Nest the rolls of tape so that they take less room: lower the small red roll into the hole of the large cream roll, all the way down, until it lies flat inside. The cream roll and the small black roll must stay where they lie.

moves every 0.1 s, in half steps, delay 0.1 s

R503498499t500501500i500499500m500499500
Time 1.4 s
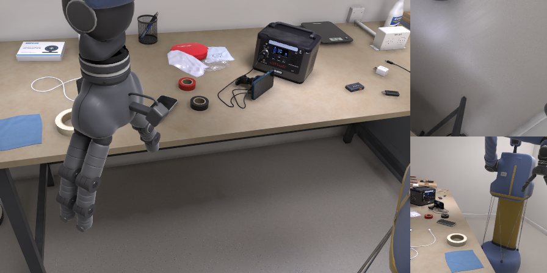C539 R475608356501600500451500413152t500408677i515590678m485590678e542502441

R503498509500502500500t500509500i500491500m500491500e504494506
R504498525500504500500t500512500i500488500m500488500e516478514
R507496549499506502500t500511500i500489500m500489500e522476535
R509496575499510502500t500509499i500490499m500490499e521490564
R510498594499514502500t500507500i500489500m500489500e521502583
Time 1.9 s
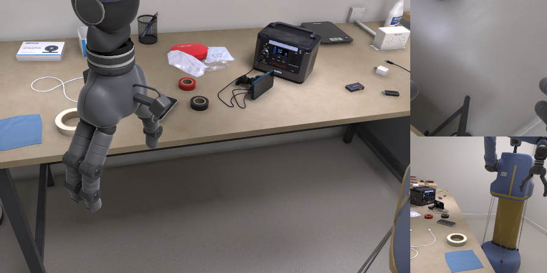C539 R476608364500600500448500415134t500421677i515577679m485577679e545498445

R510502607500516500500t500506500i500489500m500489500e524506591
R512502608500518500500t500506500i500489500m500489500e529506590
R512500608499518502500t500507500i500489500m500489500e533506589
R512502608500516500500t500507500i500489500m500489500e534508586
R513504606500516500500t500508500i500489500m500489500e538502576
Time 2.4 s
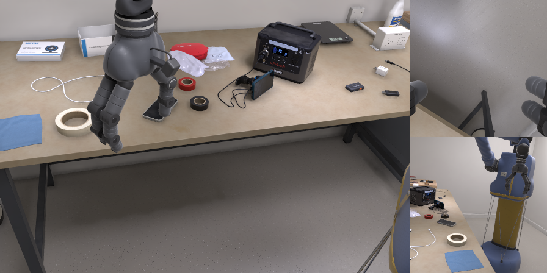C539 R479609393498600499435498424107t500431677i515561678m485561678e553498469

R511504605500518500500t500508500i500488500m500488500e547480560
R510504607499518502500t500509500i500488500m500488500e550482559
R511504605501518503500t500509500i500488500m500488500e543500565
R510508607502518501500t500509500i500488500m500488500e539514566
R508510606500518500500t500509500i500488500m500488500e539516566
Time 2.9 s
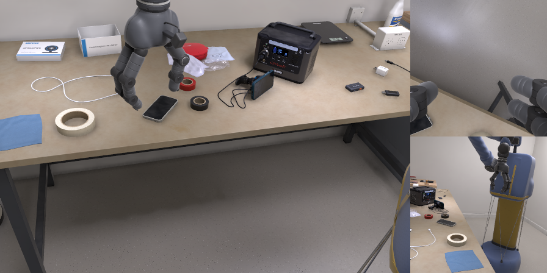C539 R482611423497600499423497436078t500444677i515544678m485544678e566496489

R511512605500518500500t500510500i500488500m500488500e540518564
R511512605502518501500t500511500i500487500m500487500e540520562
R511514605501518503500t500512500i500487500m500487500e542520558
R511516605501518503500t500512500i500493500m500493500e540522556
R512516603499518502500t500513500i500494500m500494500e539524553
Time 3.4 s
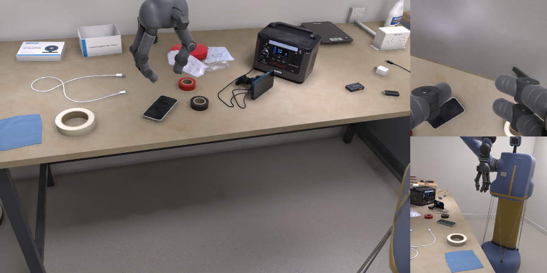C539 R484615453496600498413495450044t500459677i515526678m485526678e579500507

R509520604500518500500t500513500i500496500m500496500e538526551
R510522602502518501500t500513500e535526546
R510526602501518503500t500507498i500493498m500493498e535528546
R510528602501518503500t500504500i500499500m500499500e533532545
R512530601502518501500t500502500e530546548
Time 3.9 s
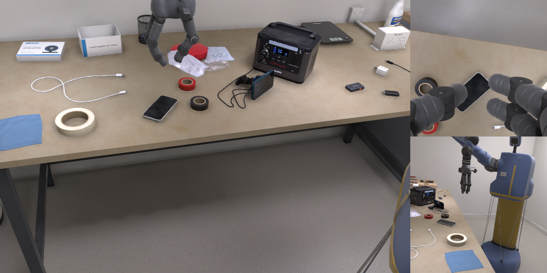C539 R487622483494600498406494466020t500476676i515519678m485519678e590507521

R510534601502518501500
R509538598499518502500
R510542596501518503500i500501500m500501500
R512546595501518503500e521538530
R512550590501516503500e516538527
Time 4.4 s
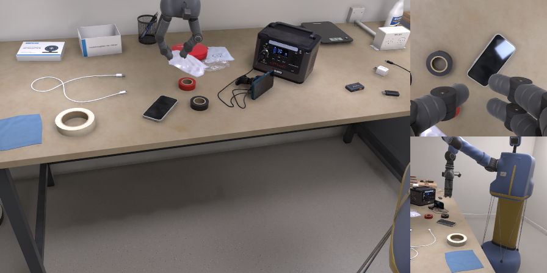C539 R490634511493600499402493482020t500478677i515520678m485520678e599518532

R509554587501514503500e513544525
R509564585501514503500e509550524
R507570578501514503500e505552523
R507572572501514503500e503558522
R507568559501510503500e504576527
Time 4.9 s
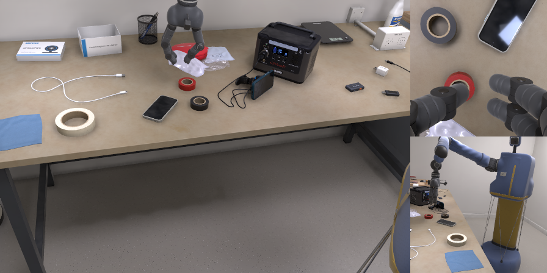C539 R492652535492600500400492496021t500478677i515521678m485521678e603529539

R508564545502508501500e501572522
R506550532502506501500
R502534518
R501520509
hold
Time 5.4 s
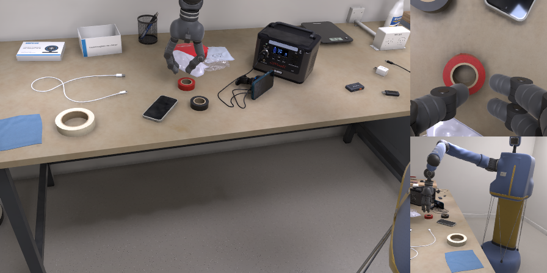C539 R493666545492600500400492502021t500478677i515521678m485521678e604543544

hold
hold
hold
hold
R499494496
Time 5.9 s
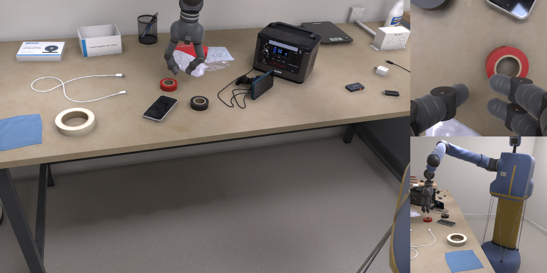C539 R493667546491600500400491502021t500478677i515521678m485521678e604544544

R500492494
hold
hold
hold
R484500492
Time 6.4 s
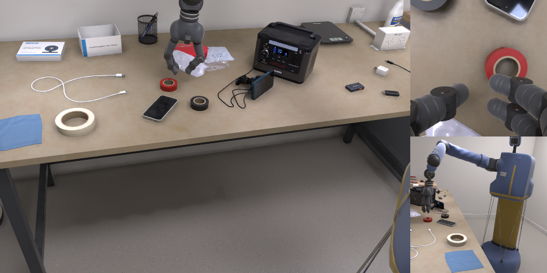C539 R493666545491600501400491501021t500478677i515521678m485521678e604543544

R462504487500502500500
R445506481
R439510481500500500500
R444516483e441520469
R458520486e451522475
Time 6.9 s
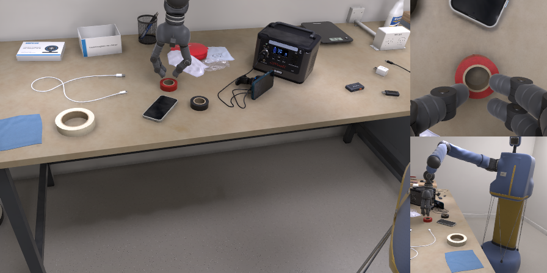C539 R480669542492600500400492502021t500478677i515521678m485521678e593546539

R478526490e469524485
R493528496
R499524497
R501516498
R501508496
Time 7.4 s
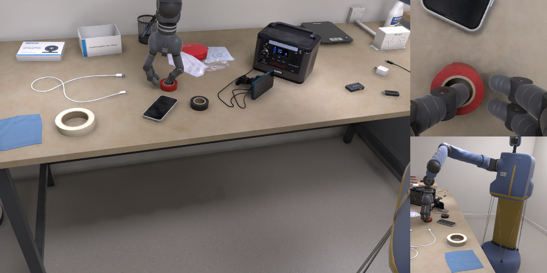C539 R476677541492600500400492502021t500478677i515521678m485521678e586550535

hold
hold
hold
hold
hold
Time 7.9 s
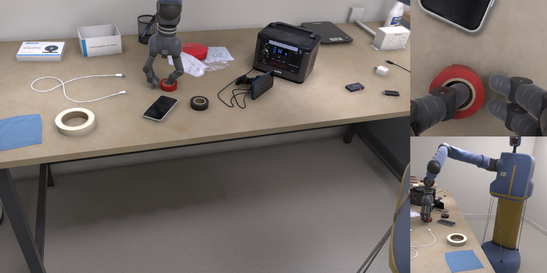C539 R476677541491600500400491502021t500478677i515521678m485521678e586551536

R504496501
hold
hold
hold
Rt500506500i500494500m500494500
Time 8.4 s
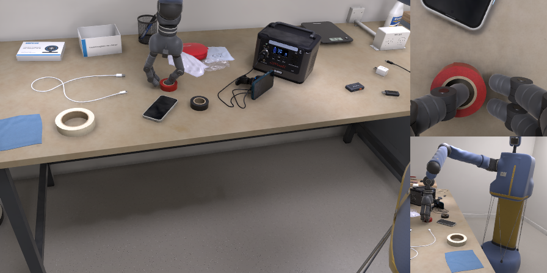C539 R476677541491600500400491502021t500478677i515521678m485521678e586551536

hold
hold
Rt500506500i500494500m500494500
Rt500505500i500494500m500494500
Rt500501500i500498500m500494500
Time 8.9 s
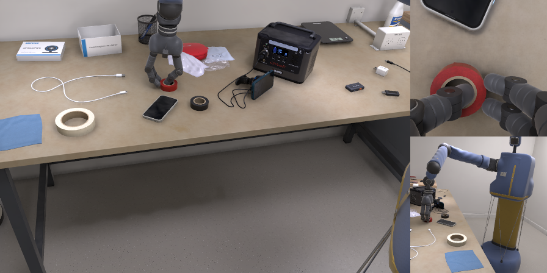C539 R476677541491600500400491502008t500484677i515515679m485514679e586551536

Rt500503498i500497498m500498498
Rt500506497i500496498m500496498
Rt500510496i500494497m500495497
hold
hold
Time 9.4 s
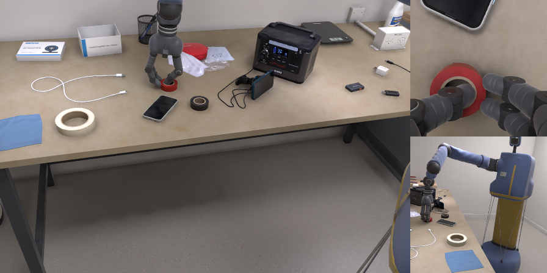C539 R476678541492600500400492502005t500485677i515513678m485513678e586551536

Ri500494498m500494498
hold
hold
hold
hold
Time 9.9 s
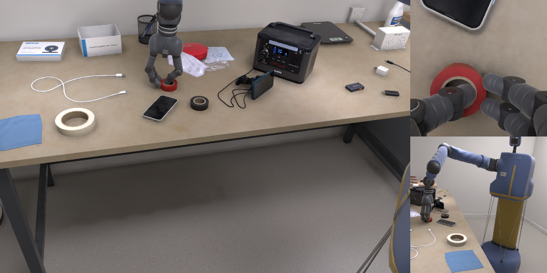C539 R476677541491600500400491502005t500485677i515513678m485513678e586551536

R499496496
hold
hold
hold
R499478496
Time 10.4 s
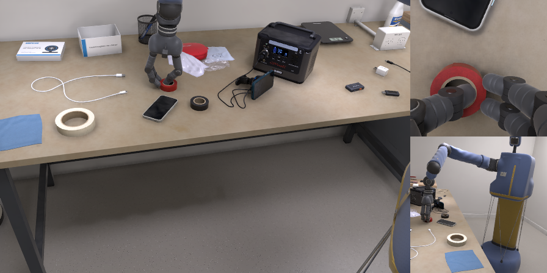C539 R476677541491600500400491502005t500485677i515513678m485513678e586551536

R494456492
R485430482499500502500
R476418471501500504500e490464486
R457422454500500506500e476468477
R441440438500500506500e462480468
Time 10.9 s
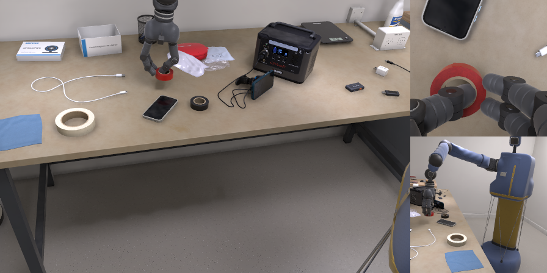C539 R471662537489599500401489502005t500485677i515513678m485513678e587544535

R429464430501500509500e456500468
R422484423500500513500e453512469
R423496421500500513500e452516467
R425496422501500515500e454516468
R423494421501500515500
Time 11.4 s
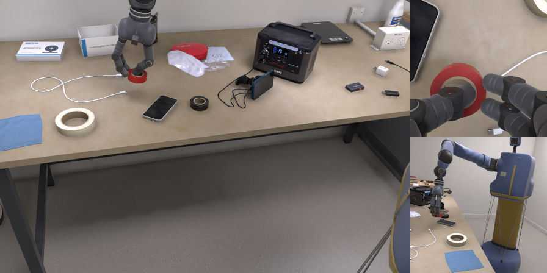C539 R451656517480598500402480502005t500485677i515513678m485513678e575542526

R423496421499500515500
R423500421499500515500e453526463
R421500421501500515500e453524459
R424502424502500513500e448526453
R428510427500500513500e447530450
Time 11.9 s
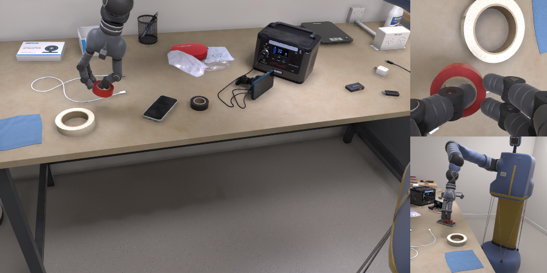C539 R429657496468595501405468502005t500485677i515513678m485513678e563546516

R437518437499500510500
R451526450500500506500
R467526466
R478520478
R491508489
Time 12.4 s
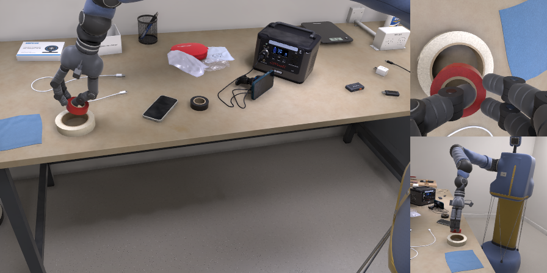C539 R414663483463593501407463502005t500485677i515513678m485513678e551554504

hold
hold
hold
R497508491
R494518485
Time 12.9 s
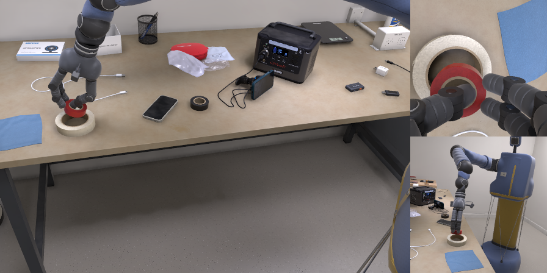C539 R413664482462593501407462502005t500485677i515513678m485513678e550555503

R496524488
R498522493e492518491
R501520496e494518494
R501516496e494518494
R501514498e494520494
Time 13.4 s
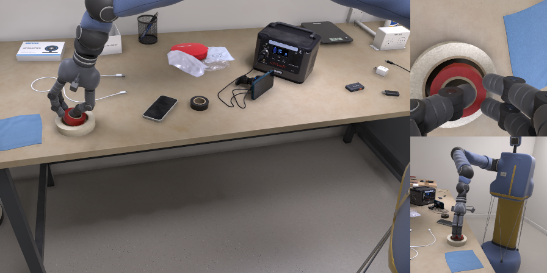C539 R413671480462593500407462502005t500485677i515513678m485513678e548559501

R501512498e496514494
R501508498e496512494
R501502498
hold
R501498498
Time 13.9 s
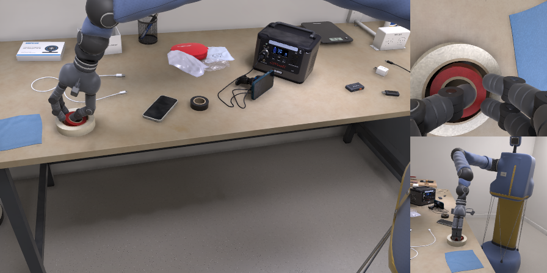C539 R412674480462593500407462502005t500485677i515513678m485513678e548560501

hold
hold
Rt500506498i500495498m500495498
Rt500502499i500498499m500498499
Rt500499500i500501500m500501500
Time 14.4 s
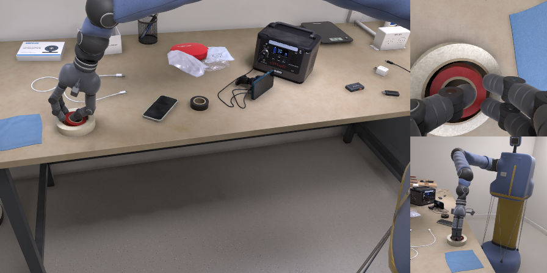C539 R412674480462593501407462502006t500485677i515514678m485513678e548561501

Rt500498500i500502500m500502500
Rt500497500i500503500m500503500
Rt500497500i500503500m500503500
hold
Ri500501500
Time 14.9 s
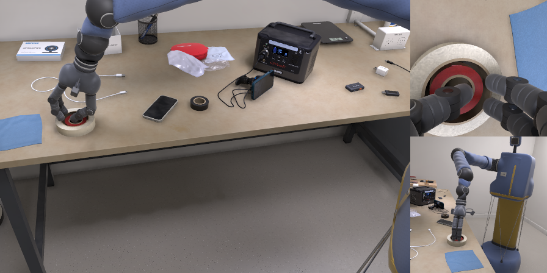C539 R412674480462593501407462502013t500482677i515517678m485517678e548561501

hold
hold
R503478499t500493500i500507500m500508500
R503456497t500484500i500516500m500516500
R508434496t500484500i500516500m500516500
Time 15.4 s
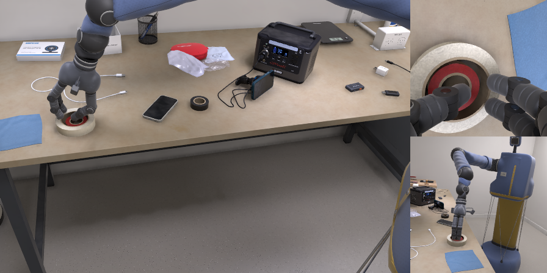C539 R413671480462593501407462502020t500478677i515520678m485521679e548560501

R513424492501500496500
R526422492501500490500e497448484
R534428486499500485500
R537440485499500485500
R536456487500500487500
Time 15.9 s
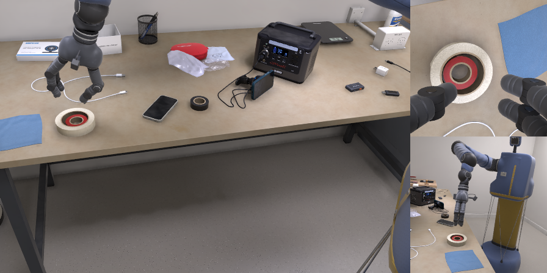C539 R419652478469595501405469502048t500464677i515534678m485534679e550547501

R528470491
R519478494499500496500
R513486494
R504494495501500498500
hold
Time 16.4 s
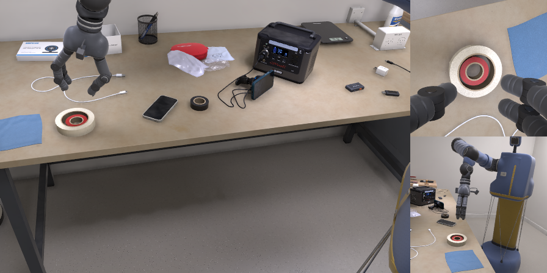C539 R425646477473596500404473502048t500464677i515534678m485534679e552541502

hold
hold
hold
hold
hold
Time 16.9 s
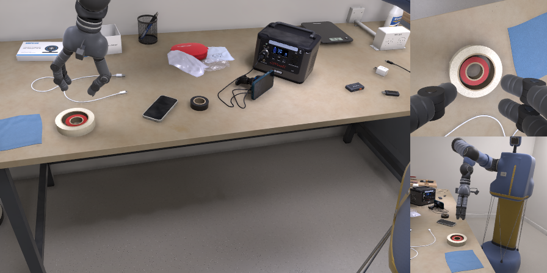C539 R424647477474596501404474502048t500464677i515534678m485534679e552541501

hold
hold
hold
hold
hold
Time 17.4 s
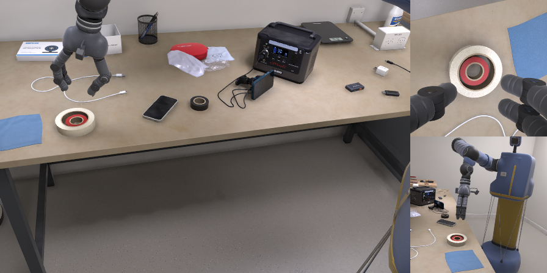C539 R424647477474596501404474502048t500464677i515534678m485534679e552541501

hold
hold
hold
hold
hold
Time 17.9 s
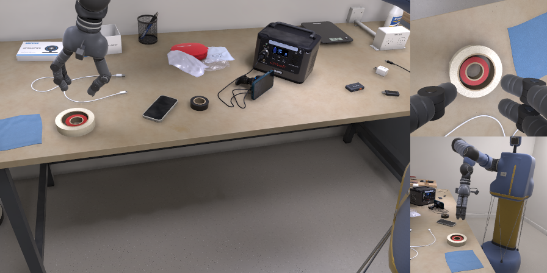C539 R424647477474596501404474502048t500464677i515534678m485534679e552541501

done
